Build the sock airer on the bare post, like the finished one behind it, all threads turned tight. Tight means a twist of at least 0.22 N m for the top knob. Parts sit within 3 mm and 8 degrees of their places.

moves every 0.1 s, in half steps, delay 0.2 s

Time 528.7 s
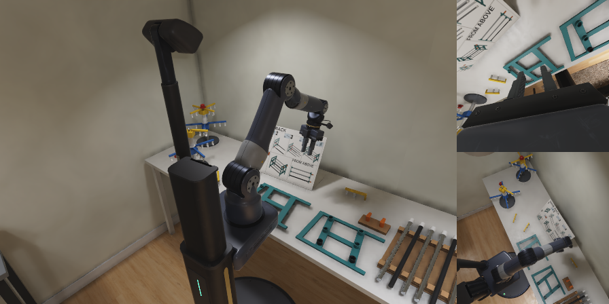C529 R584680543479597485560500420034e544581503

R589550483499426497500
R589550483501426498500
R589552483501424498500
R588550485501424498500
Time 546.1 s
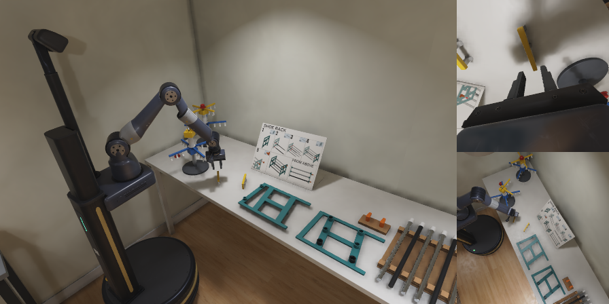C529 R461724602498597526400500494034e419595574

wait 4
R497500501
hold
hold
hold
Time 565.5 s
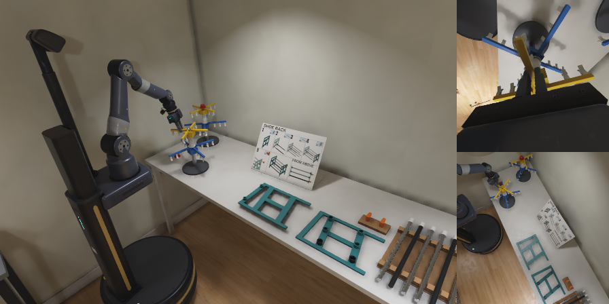C529 R410676641525597495520500598011e363564589

R498498499500500500514
hold
hold
hold
R496486499
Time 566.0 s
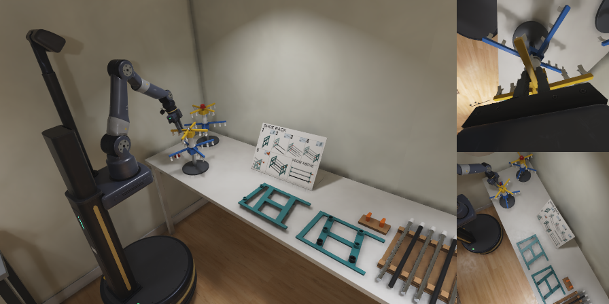C529 R409676641525597494520500598025e363564589

R492464499
R478450513501512503523
R462446535502532507500
R455468556505552510500
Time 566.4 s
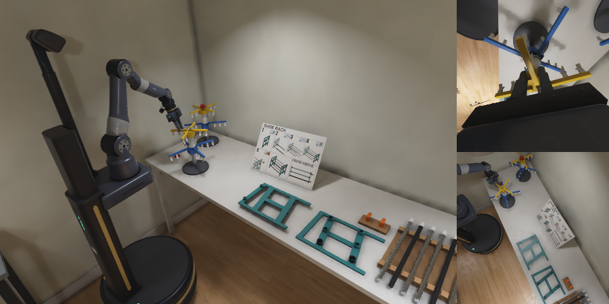C529 R408671642525597494521500598026e360563586

R452508570506564513500
R454540577508570513500
R455560578509570512500
R458574572511566510500
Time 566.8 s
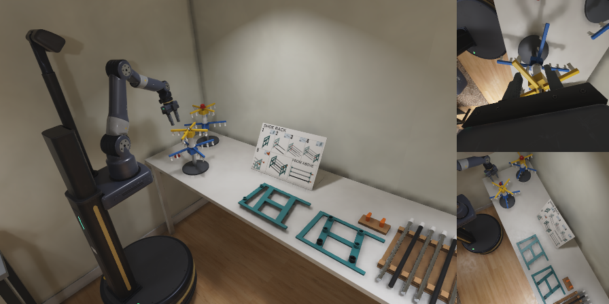C529 R398668655514598490559500581048e361568597

R463584563513558507500
R470588555511550506500
R474594550509544503500
R479598541509538503500
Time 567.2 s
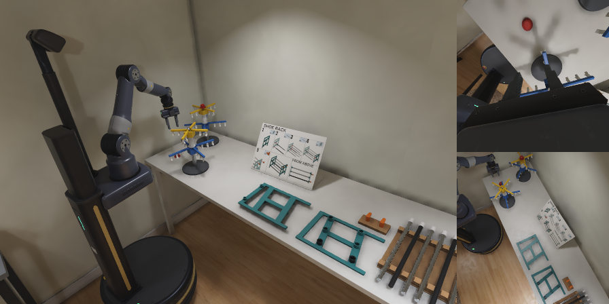C529 R389685671504600493590500544048e364579612

R481602536508532503500
R483604530508528501500
R487606525506524500500
R493592514504516499500
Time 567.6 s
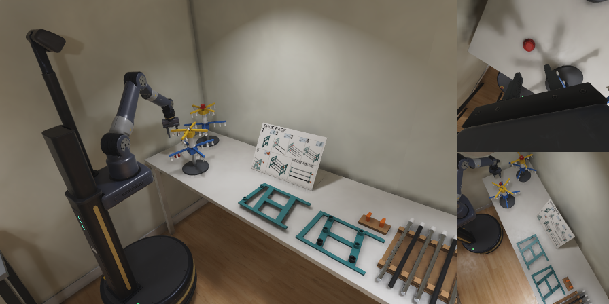C529 R384707680500600497598500518048e365592625

R497572508504508501500
R499540502
R501516498
hold
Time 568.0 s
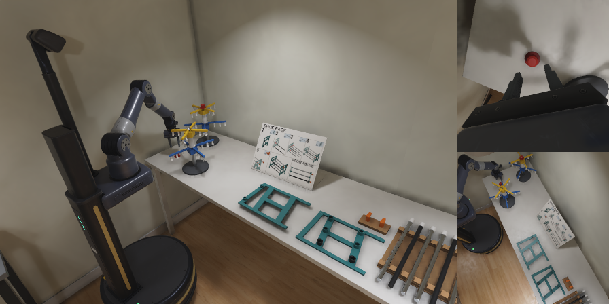C529 R383726684500600500600500507048e367603632

hold
hold
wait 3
R499496496
hold
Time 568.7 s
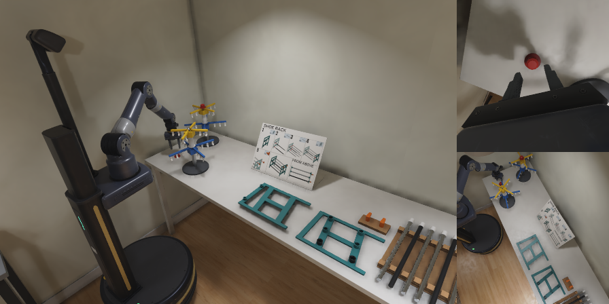C529 R383727684500600500600500507048e367603632

hold
hold
R499518497501502498500
R499536497499504497500
R500548500
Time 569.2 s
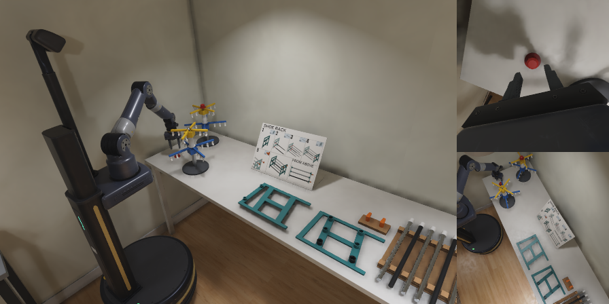C529 R383728683500600500600500507048e367603633

R500548500500502500500
R499544497
R501534498
R501518498
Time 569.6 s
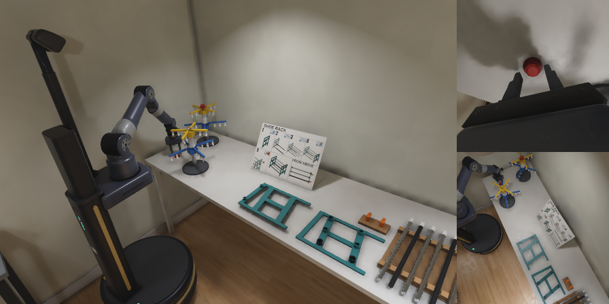C529 R383739684501600499600500505048e368611636

hold
hold
R499498496500500500460
R501500496500500500460
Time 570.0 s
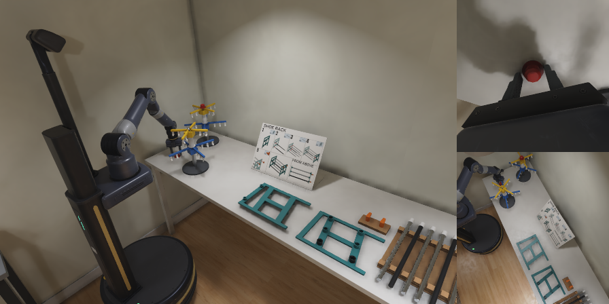C529 R383741684501600499600499505048e368613637

R501498498500500500460
R501498498500500500463
hold
hold
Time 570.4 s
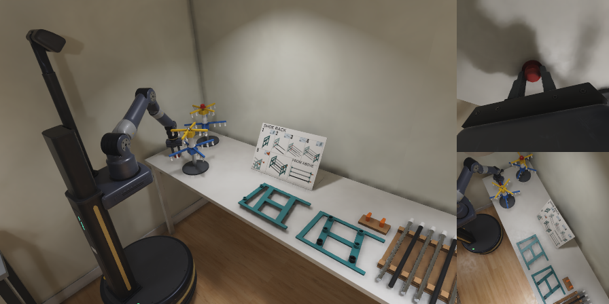C529 R383741684501600499600499505031e368614637

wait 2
R499474497
R499448497
R501420496
R504402495500496500500
R506392489500490500500
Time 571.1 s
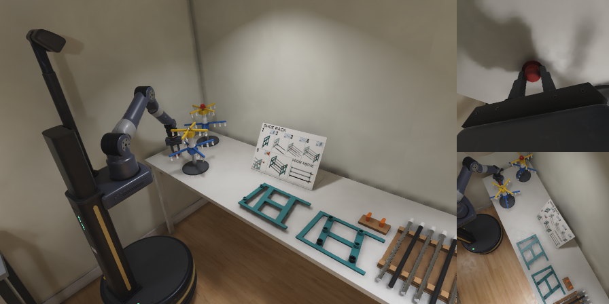C529 R383734683501600499600499505031e367606634

R508390484500486500500
R511394481500480500500
R515396476500474500500
R521398471500470500500
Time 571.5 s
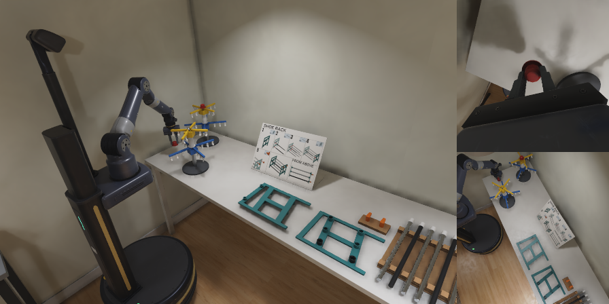C529 R384711681501600500599499514031e365590623

R523398466500464500500
R527402461500456500500
R531406454498450499500
R536414447498442499500
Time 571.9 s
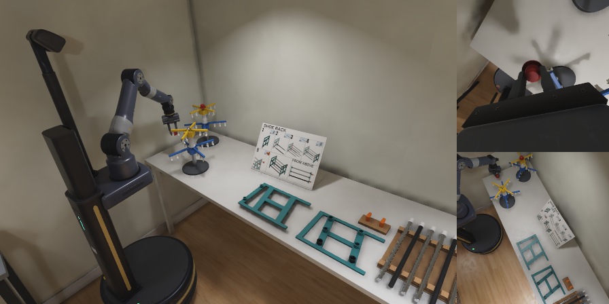C529 R389688675501600501592499539031e364577610

R540422442498434499500
R543434439500430500500
R544444437500426500500
R544456435498426499500
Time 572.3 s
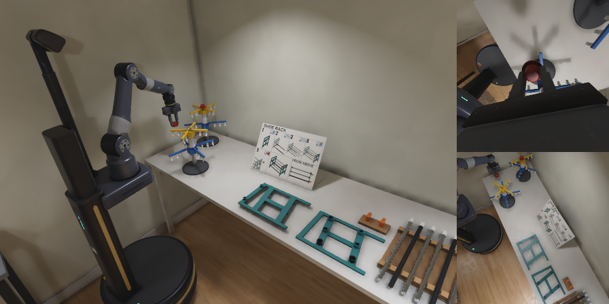C529 R397670664501600500565499576031e364568596

R544464435498426499500
R544474437498428499500
R544480437501426498500
R543490439501428498500
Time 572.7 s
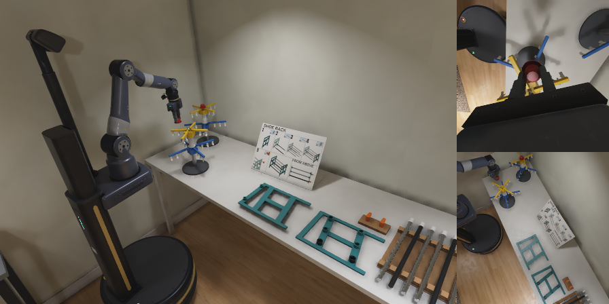C529 R406661650500600500515500599031e364564586

R540498442498434499500
R527518461498456499500
R512530483500480500500
R504522495
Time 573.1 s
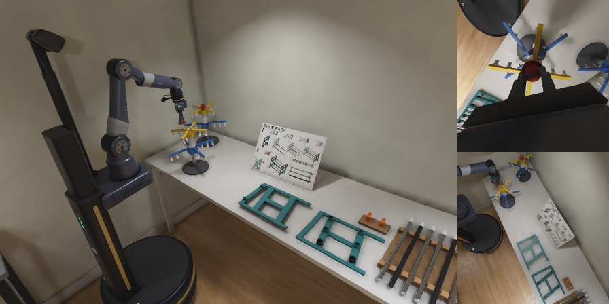C529 R415660637500600500465500594031e366562581

R501508498500498500500
hold
hold
hold
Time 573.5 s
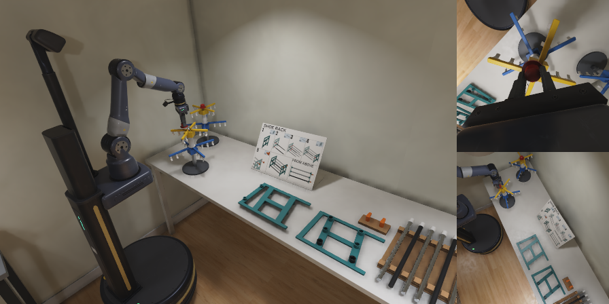C529 R416664636500600500460499592031e367563582

hold
hold
hold
R500500500
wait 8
R511498504
R522498510
R526500511
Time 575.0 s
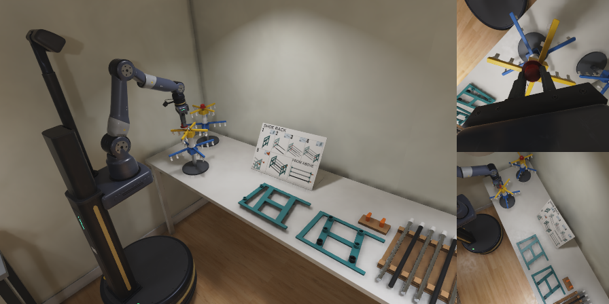C529 R417664637500600500460499592031e367563582

R525502509
R514506503
R504510499
R501514498
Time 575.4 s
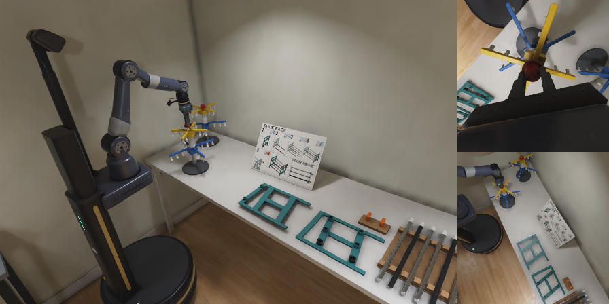C529 R422665639499600500460499592031e371565585

R498514499
R498514499
R501514498
R501510498
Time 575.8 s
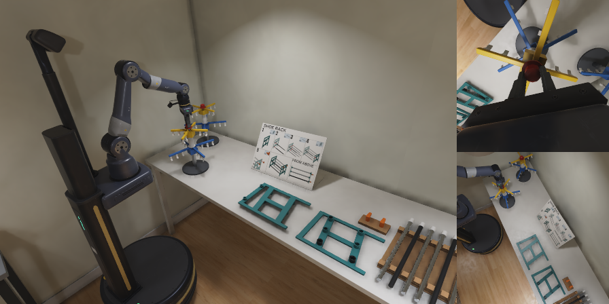C529 R421668639500600500460500592031e372566586

hold
hold
R498502499500548500500
R498502499500596500500
R498502499500612500500
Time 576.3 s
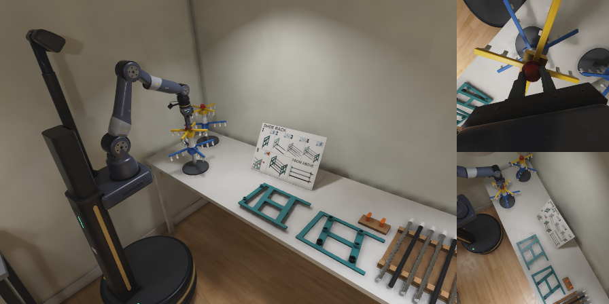C529 R422669639500600500465500594031e372566586

R498502499499616502500
R498502499501616503500
R499502502502616501500
R499502502500614500500
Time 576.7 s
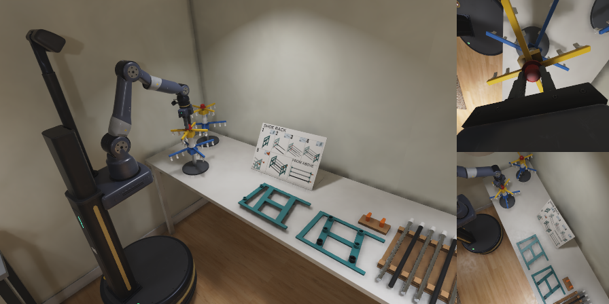C529 R422669639500600500547500588031e372566586

R499502502501616503500
R499502502502616501500
R499502502502616501500
R501502503501616503500
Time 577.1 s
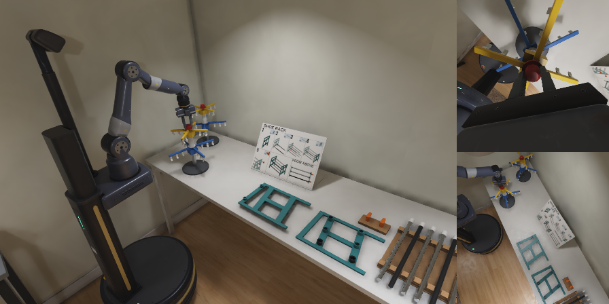C529 R421669638500600500598500521031e372566586

R501502503502616501500
R501502503502616501500
R501502503502614501500
R501502503502616501500
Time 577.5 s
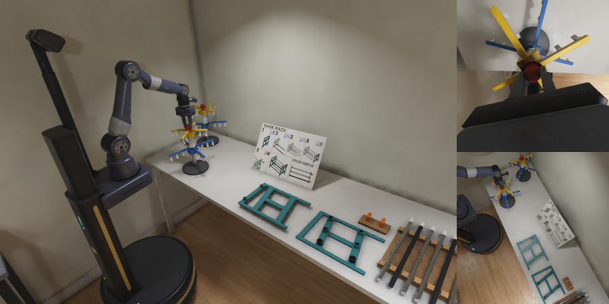C529 R421669638500600500579500439031e372566586

R502502501502616501500
R504502501502616501500
R504502501502616501500
R502502501502616501500
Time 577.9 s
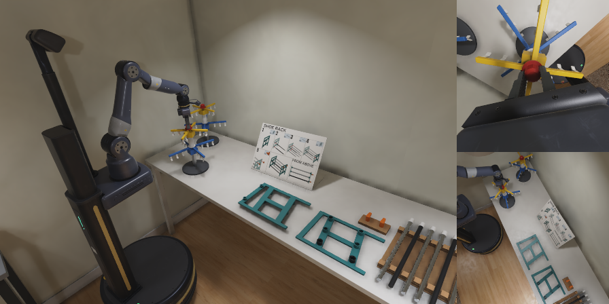C529 R421669639500600499505499400031e372566587

R503502499503616499500
R503500499503616499500
R503500499502614501500
R503500499502614501500
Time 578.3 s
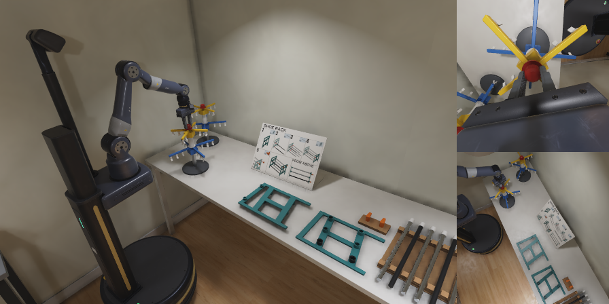C529 R421669639499600500426499432031e372566586

R503500499501614498500
R501500498500616500500
R501500498500608500500
R501500498500566500500
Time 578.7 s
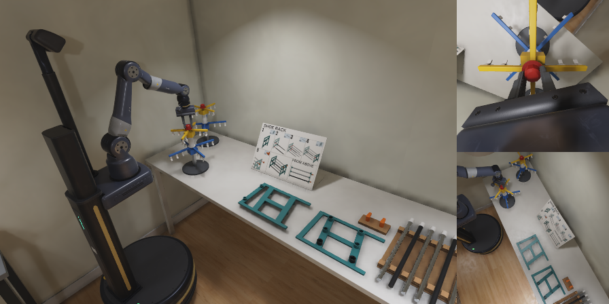C529 R421669639499600500401499512031e372566586

R501500498500524500500
hold
hold
R501500498500498500510
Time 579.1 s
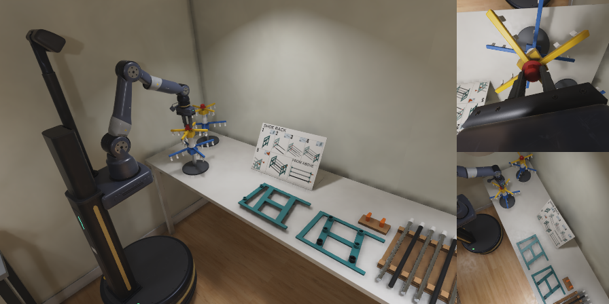C529 R421669639500600500414500551031e372566586

hold
hold
hold
R498500499500492500500
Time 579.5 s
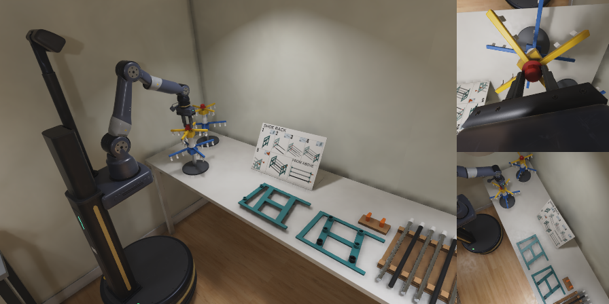C529 R422669639499600500414500551041e372566586

R498500499500452500500
R499498497500408500500
R501498498501388498500
R501498498501384498500
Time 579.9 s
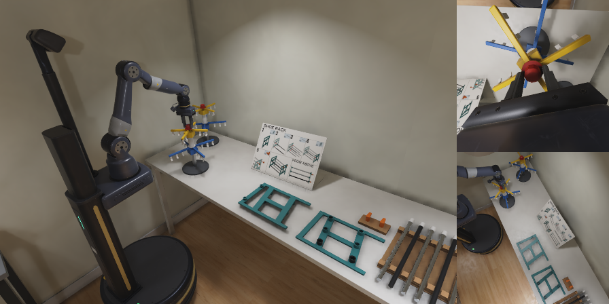C529 R421669639499600500404499527041e372566587

R499500497500384500500
R499500497500384500500
R501500498500384500500
R501498498500384500500
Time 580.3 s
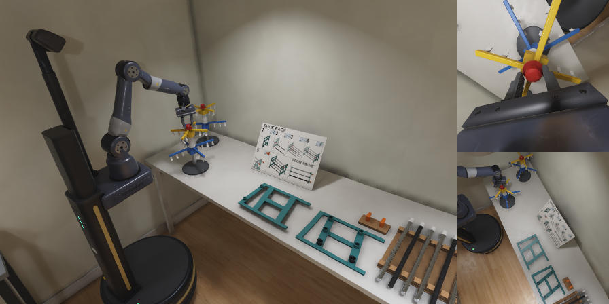C529 R421669639500600500418500443041e372566586

R500498500500384500500
R498498499500384500500
R499500497500384500500
R501500498501384498500
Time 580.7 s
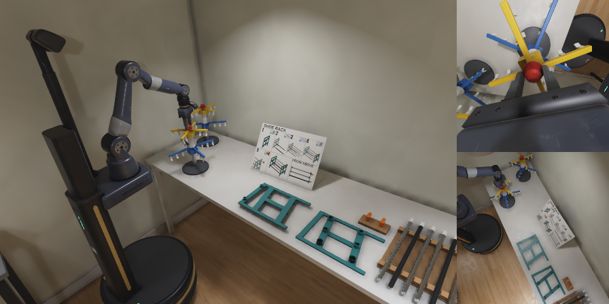C529 R422669639499600500492500400041e372566586

R501500498501384498500
R499498497500384500500
R499498497500384500500
R501500498501384498500
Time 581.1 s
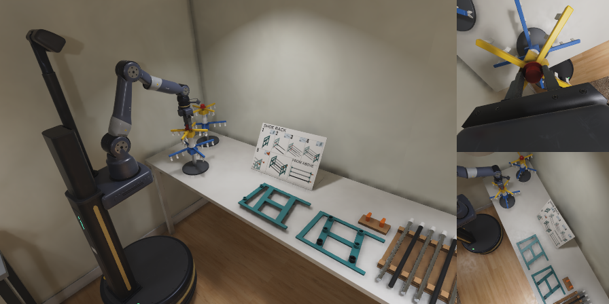C529 R421669639500600500573501431041e372566586

R500500500501382498500
R498498499498384499500
R499498497498382499500
R501500498501384498500
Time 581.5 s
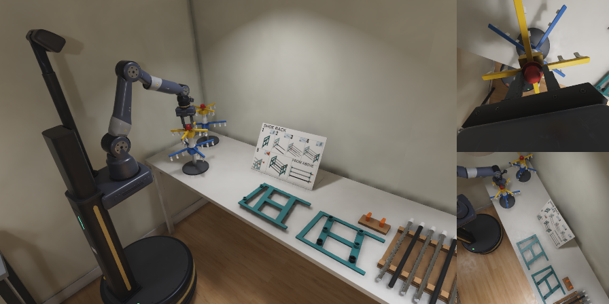C529 R421669639500600500599500513041e372566586

R501500498501382498500
R501498498500384500500
R499498497500384500500
R499500497500384500500
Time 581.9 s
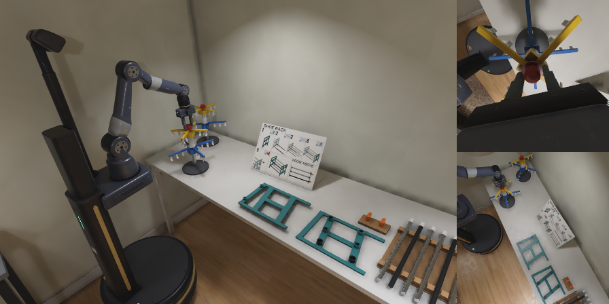C529 R422669639500600500553500585041e372566586

R500498500500384500500
R500498500501390498460
R499500497501432498500
R499500497500478500500
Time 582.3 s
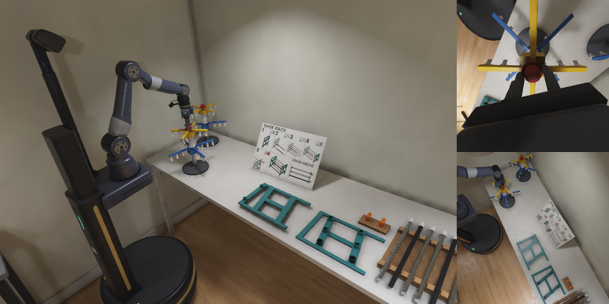C529 R422669639499600500468500595041e372566586

hold
R500500500500508500500
R500500500500550500500
R500500500500594500500
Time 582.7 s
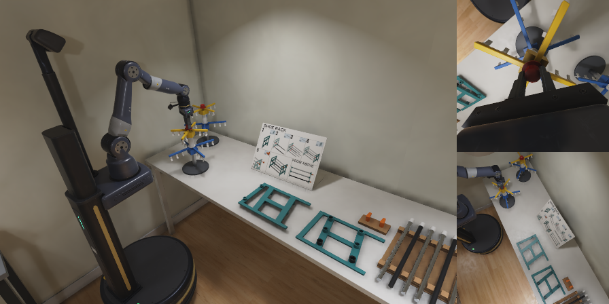C529 R421669639500600500451500587030e372566586

R500500500500614500500
R500500500502616501500
R500500500502616501500
R500500500502618501500
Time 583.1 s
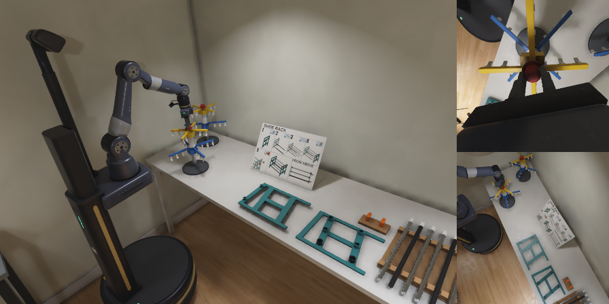C529 R422669639500600500517500599030e372566586

R500500500502616501500
R500500500502618501500
R499500502502618501500
R499500502502616501500
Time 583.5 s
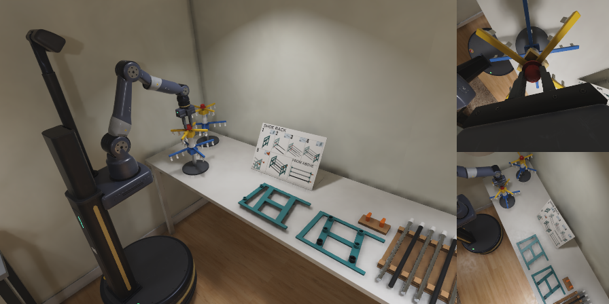C529 R421669639500600500587500549030e372566586

R501500503502616501500
R501500503502616501500
R502500501502616501500
R502500501502618501500
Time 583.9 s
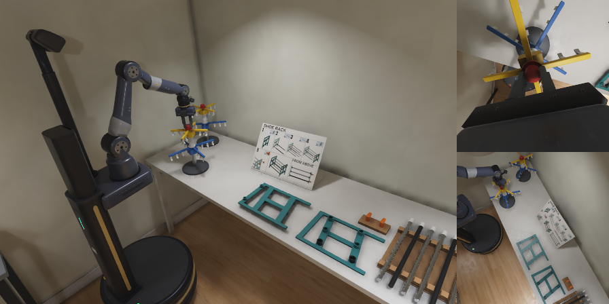C529 R421669639500600499593500463030e372566587

R502500501502618501500
R502500501502618501500
R502500501503616499500
R502500501503616499500
